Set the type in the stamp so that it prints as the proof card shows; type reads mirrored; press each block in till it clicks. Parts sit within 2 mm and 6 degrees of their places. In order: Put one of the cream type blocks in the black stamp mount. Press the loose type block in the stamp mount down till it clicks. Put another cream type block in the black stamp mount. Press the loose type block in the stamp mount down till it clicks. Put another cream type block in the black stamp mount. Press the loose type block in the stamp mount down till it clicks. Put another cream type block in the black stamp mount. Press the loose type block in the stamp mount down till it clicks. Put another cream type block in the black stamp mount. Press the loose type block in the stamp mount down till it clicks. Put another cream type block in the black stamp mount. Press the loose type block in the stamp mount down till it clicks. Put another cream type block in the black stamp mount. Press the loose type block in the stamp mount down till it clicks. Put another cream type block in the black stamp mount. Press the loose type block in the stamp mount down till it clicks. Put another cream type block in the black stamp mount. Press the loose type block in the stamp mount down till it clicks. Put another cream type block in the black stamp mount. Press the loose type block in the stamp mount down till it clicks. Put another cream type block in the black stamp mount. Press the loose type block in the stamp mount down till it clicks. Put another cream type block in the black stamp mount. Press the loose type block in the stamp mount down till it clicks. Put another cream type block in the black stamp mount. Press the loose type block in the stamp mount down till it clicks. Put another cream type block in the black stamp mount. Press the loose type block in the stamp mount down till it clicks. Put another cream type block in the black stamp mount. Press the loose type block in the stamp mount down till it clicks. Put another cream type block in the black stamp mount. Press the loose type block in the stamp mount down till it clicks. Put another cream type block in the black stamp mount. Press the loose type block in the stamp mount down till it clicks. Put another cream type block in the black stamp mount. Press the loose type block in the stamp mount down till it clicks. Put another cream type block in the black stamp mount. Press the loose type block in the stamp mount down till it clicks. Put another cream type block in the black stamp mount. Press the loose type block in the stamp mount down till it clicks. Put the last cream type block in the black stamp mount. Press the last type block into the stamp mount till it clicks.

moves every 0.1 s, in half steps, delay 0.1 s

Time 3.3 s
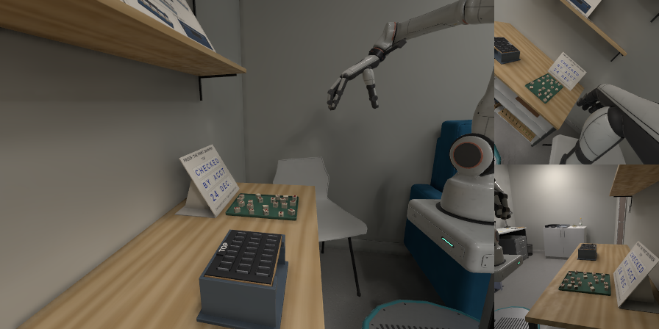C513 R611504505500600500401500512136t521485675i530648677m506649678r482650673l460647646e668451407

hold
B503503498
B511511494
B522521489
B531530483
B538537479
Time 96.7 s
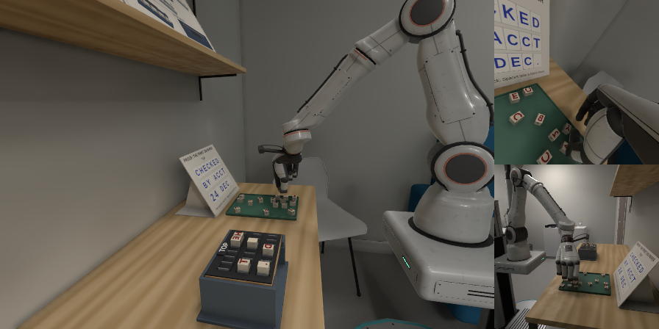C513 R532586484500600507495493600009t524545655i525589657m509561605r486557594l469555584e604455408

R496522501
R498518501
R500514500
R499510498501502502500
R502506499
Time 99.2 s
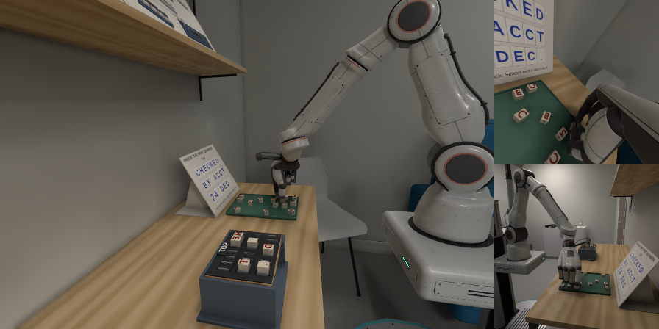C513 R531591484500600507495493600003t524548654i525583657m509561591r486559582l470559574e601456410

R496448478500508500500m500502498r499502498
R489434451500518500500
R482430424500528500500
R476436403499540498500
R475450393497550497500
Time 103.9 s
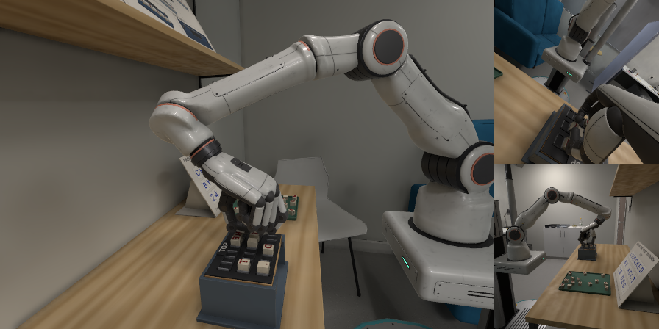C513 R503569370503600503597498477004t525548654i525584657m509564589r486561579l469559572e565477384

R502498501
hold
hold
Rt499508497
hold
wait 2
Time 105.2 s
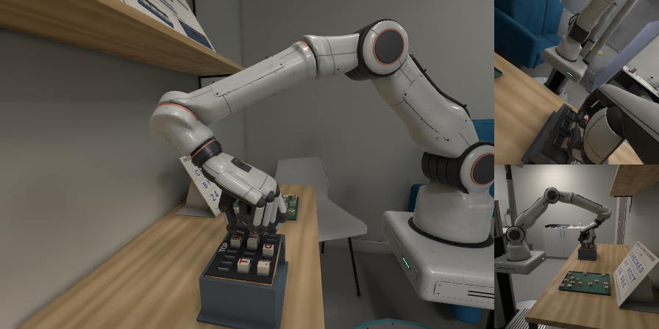C513 R503569370503600504597498474004t523548654i525584657m509564589r486561579l469559572e566477384

R503496503504514499500
hold
hold
hold
R501500502t502508496
R500502500
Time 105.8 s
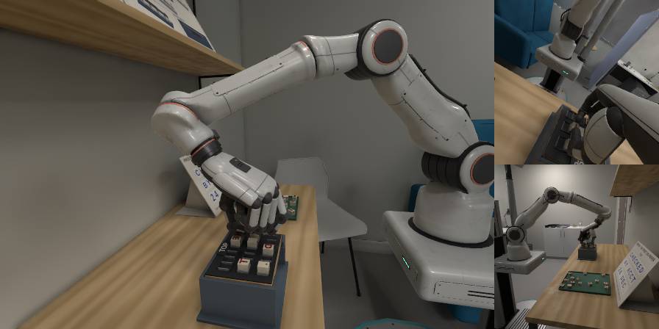C513 R503568370504600505595498468004t524548654i525584657m509564589r486561579l469559572e565477385

R500504500
R502504501
R502504501
R502504501
hold
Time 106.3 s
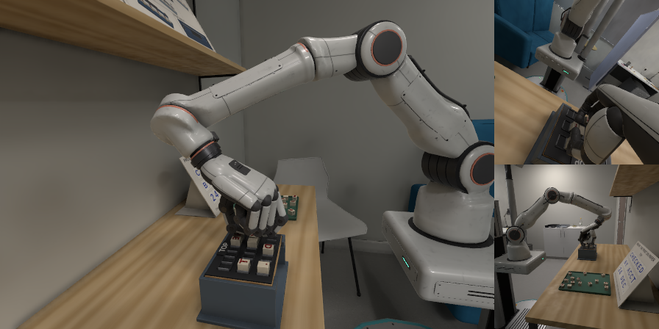C513 R503570370504600505595498468004t524548654i525584657m509564589r486561579l469559572e565477385

hold
R503500503t501504499i501496499
R503498503t500501500i500500501
R502498501t500499500i500501500
R502496501498500501500t500498500i500502500
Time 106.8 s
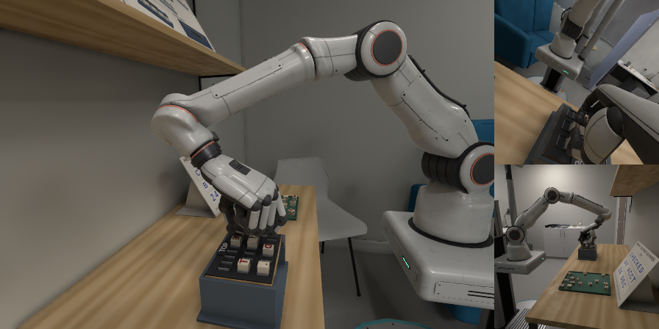C513 R503569370504600505595498468004t524548654i525584657m509564589r486561579l469559572e565477385

R502490501491500498500
R501484502486500495500t500503501i500496500m499498517r500496515l501496513
R501488502489500497500t500506500i500494499
Rt500505500i501494499
Rt500504500i501494499r500500502
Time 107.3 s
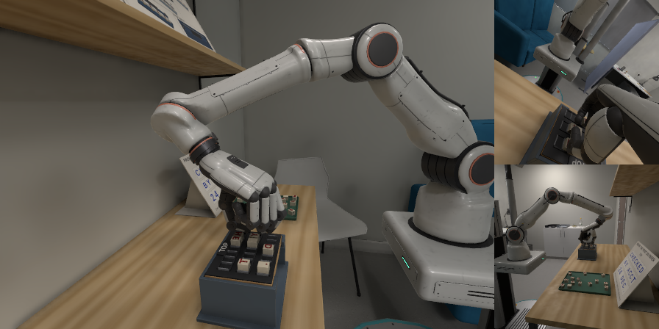C513 R503567369506600497595494468000t524552654i526580657m509561605r486557594l470555585e565478387

hold
R502500501t500503500i500495500m500501500
R502502501t500504500
R502504501t500504500
R502506501t500504500
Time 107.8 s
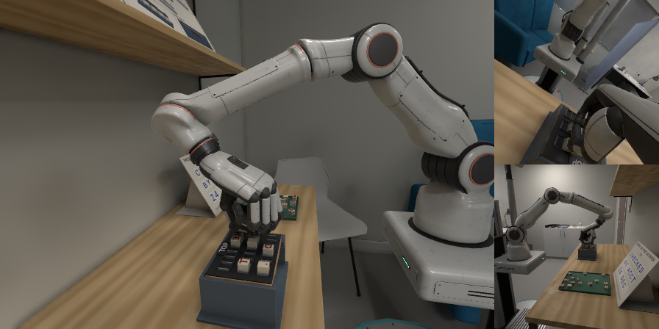C513 R503568369506600498595494468000t524556655i526575657m509562605r486557594l470555585e564478386

R502512501t500501499i501497499m499500500l501500499
R502518501t500501499i501496499m499500497r500501496l501501497
R502522501t501504498i502494498m500500496r500500496l501500496
R502524501t501507497i501492497m501500495r500500496l501500496
R503524503m501500495r500500496l501501496
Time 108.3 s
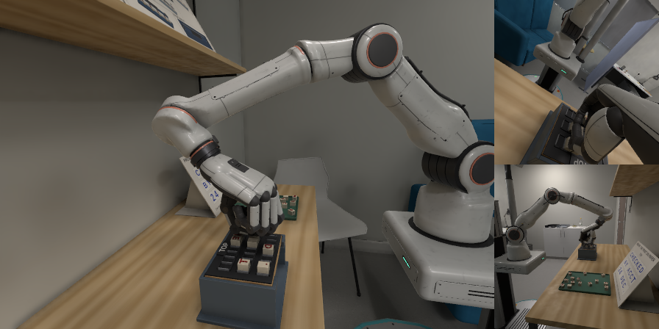C513 R503569369505600498595494468000t525557653i528573655m509562601r486557590l470556581e564478386

R503524503m500500496r500500496
R503522503499500498500m500500496r500501496l500501497
Rm500500496r500501496l500500497
R503520503m500500496r500501496l500501497
R503510503m500500496r500501496l500501497
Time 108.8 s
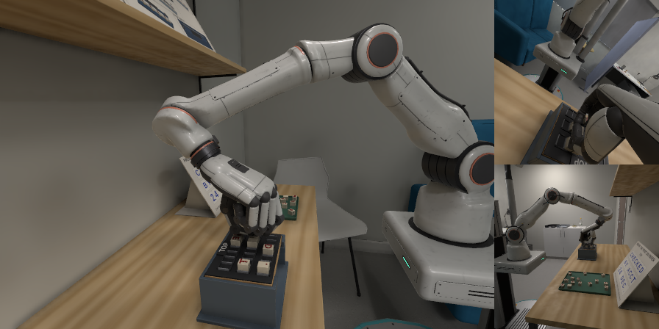C513 R503570369505600498594494468000t524557653i527573654m509562594r486558583l470557575e564478386

R503498503m500501496l500501497
R504492507r499502498l500501498
R506486513m500502498l500501499
R511482532500496500500r499502499
R517482554500490500500i501494497
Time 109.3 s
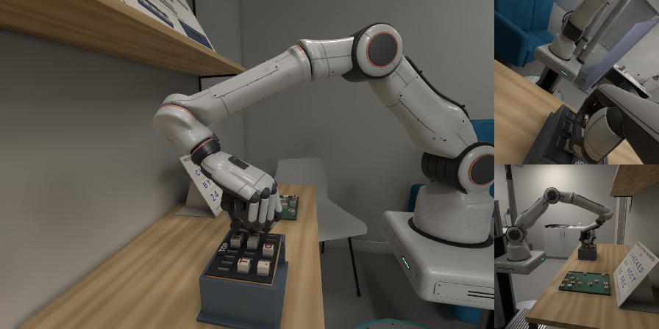C513 R504567373506600498595494469000t524557654i527573656m509564589r486560580l469559572e565477388

R524486583499480498500t501503498i500499498m500500503r500500502l501499502
R531490606499470498500t501494500i499509500m500499506r500499505l501499505
R534494617502456499500t500488502i498515500m500496511r500499508l501497509
R535500621502444499500t500489501i498513501m500498512r500498506l501498506
R537504621503438497500r500499503l500499503
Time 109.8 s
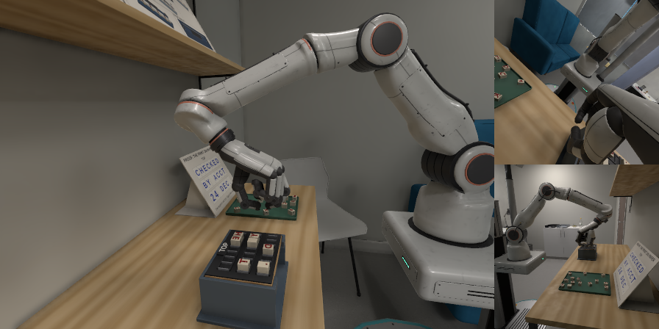C513 R511565400505600498600495502006t524547655i525587656m509561601r486559588l470556581e572470394

R537508623506438498500m500500503r500500503l500500503
R535510623506438498500m500501502r500500503
R535512621504438499500r500500503
R535518621504438499500r500499502l501499502
R535522623504438501500r500499502
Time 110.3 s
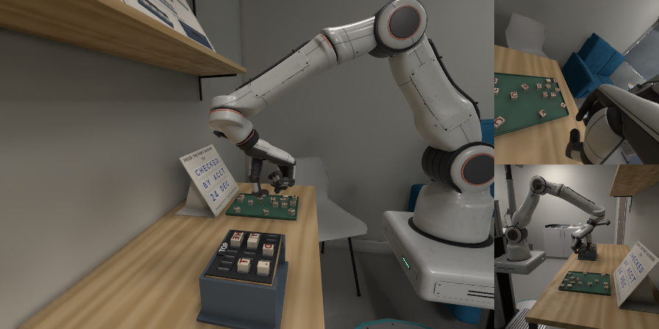C513 R521569433505600502582495557009t524545655i525589657m509562605r486558592l469556584e585462398

R535528621504438501500
R535532615504438501500
R528538596504444501500
R522540573504454501500
R514536544505466503500
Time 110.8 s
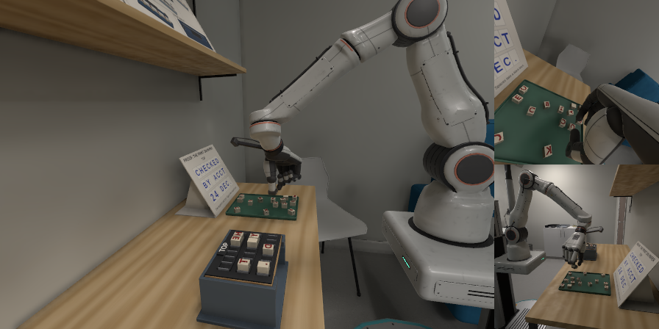C513 R528579462503600504542495591009t524545655i525589657m509562605r486557593l470555585e597457403

R511532524505476503500
R505520509
R501510502
R500504500
hold
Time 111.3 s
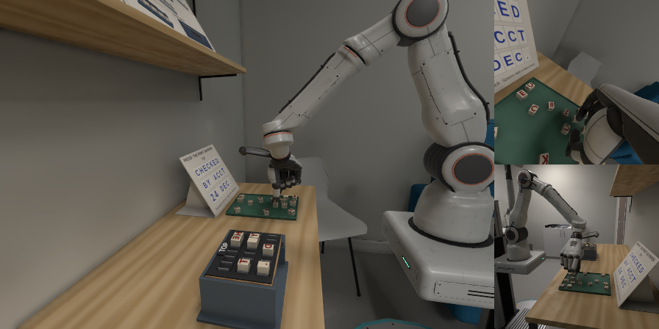C513 R529584465502600506532494594009t524545655i525589657m509562605r486557593l470555585e597456404

hold
hold
hold
R502500499
R501500498
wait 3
R497508503500498500500
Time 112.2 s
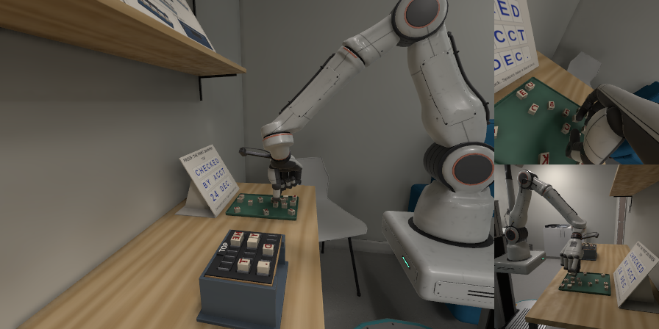C513 R529585465502600506532493594009t524545655i525589657m509562605r486557593l470555585e597457403

R491516505
R491520505
R494518502500500500500
R498516501
R500514500
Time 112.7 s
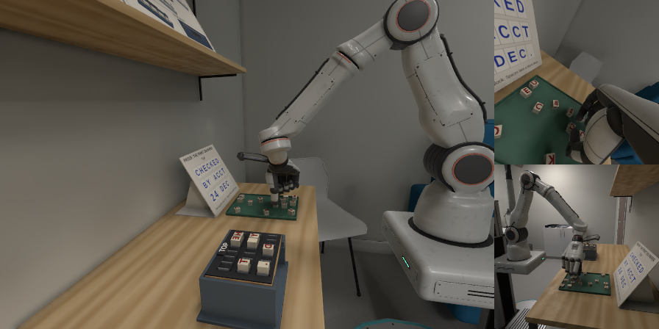C513 R527589465502600506531493595009t524545655i525589657m509562605r486557593l470555585e592459405

R500510500
R502508499
hold
hold
hold
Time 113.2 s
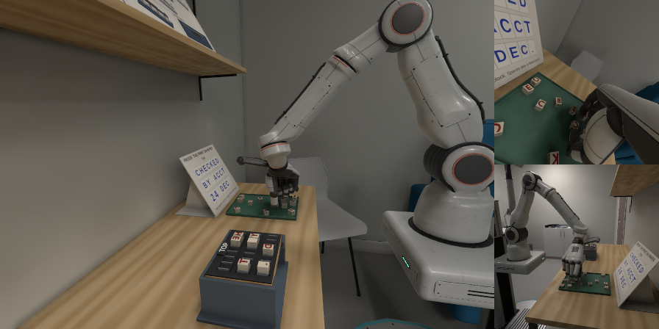C513 R527592466502600506531493595009t524545655i525589657m509562605r486557593l470555585e591459405

Rt500505500i501495500
hold
Ri501495500
Rt500498500i500499500
Rt500501498i500497498m500500499r500500499l500501498
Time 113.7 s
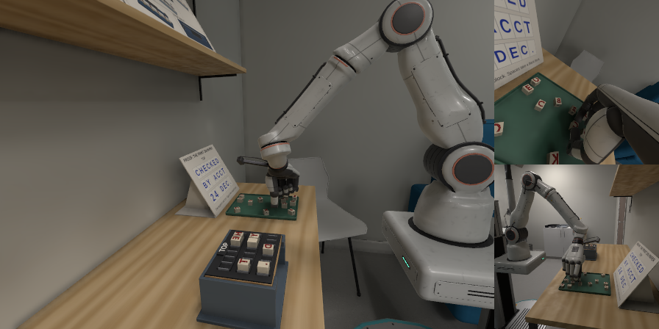C513 R527592466502600506531493595004t524548655i526585657m509562605r486557593l470555585e591459405

Rm500500496r500500496l501501497
Rt500504499i500496499m500500495r500500496l501500496
Rm500500495r500500496l500500496
Rt501504499i501496499m500500496r500501496
Rt501506498i501495498m500500496l500501497
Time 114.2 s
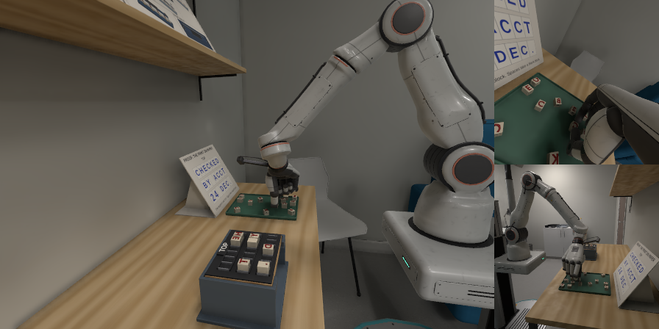C513 R527592466502600506531493595004t524548654i525584657m509562598r486557588l470556579e591459405

Rm500500496r500501497l501501497
R502496499t501507497i501494497m500500496r500501497l501501497
R502490499i501493497m500501496r500501497l500501497
R498474494500498500500t501508497m500501497r499501497l500501497
R496456486500496500500m500501497r499501497
